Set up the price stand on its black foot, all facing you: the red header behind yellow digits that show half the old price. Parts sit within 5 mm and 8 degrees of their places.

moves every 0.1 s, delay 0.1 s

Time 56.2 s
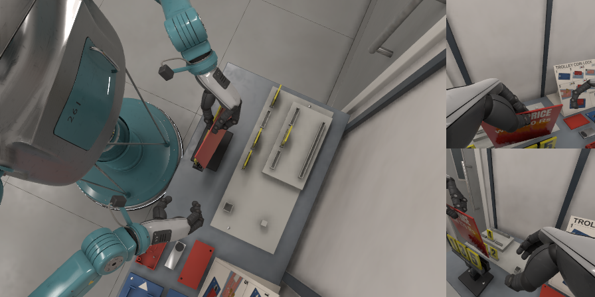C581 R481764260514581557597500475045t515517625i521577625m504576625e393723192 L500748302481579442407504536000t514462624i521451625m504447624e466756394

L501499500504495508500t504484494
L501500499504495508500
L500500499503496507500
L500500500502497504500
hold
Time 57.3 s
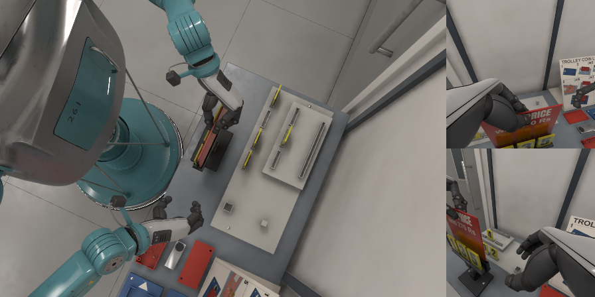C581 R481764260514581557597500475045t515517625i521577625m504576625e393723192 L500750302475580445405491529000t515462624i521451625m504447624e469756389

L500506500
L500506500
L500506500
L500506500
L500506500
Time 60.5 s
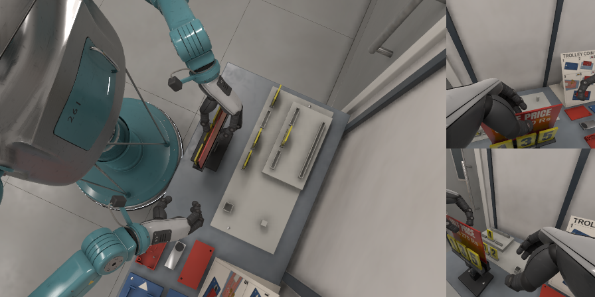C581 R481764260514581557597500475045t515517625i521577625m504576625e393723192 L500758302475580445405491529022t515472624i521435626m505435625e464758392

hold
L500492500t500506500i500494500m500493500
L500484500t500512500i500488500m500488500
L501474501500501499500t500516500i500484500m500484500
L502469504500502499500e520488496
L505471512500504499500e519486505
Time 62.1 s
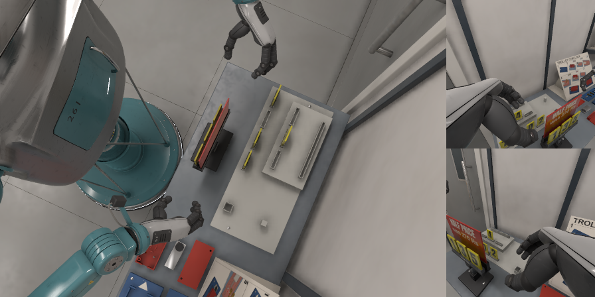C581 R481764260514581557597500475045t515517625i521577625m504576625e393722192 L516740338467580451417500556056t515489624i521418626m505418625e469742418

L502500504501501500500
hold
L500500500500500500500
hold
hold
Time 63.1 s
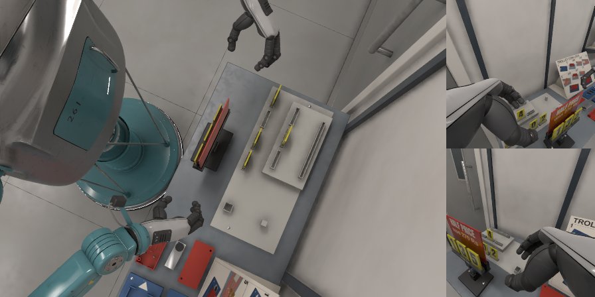C581 R481764260514581557597500475045t515517625i521577625m504576625e393723192 L517740339467581451418500557056t515489624i521418626m505418625e469741418

hold
hold
hold
hold
hold
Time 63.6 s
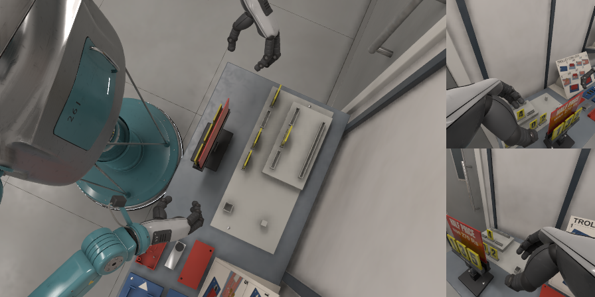C581 R481764260514581557597500475045t515517625i521577625m504576625e393723192 L517740339467581451418500557056t515489624i521418626m505418625e469741418

done
